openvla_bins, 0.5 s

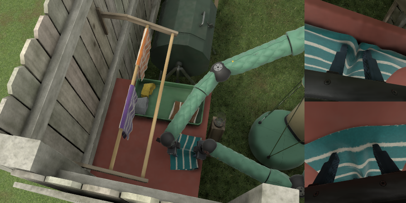R 155 309 1818, 32 43 84, 14 -90 41, 65. L 272 327 1812, -26 34 90, -13 92 -38, 31. Base. Camera 1820, -8 -41 -91

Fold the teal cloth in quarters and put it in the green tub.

128 128 128 128 128 128 152 128 128 128 128 128 128 42 128 128 128
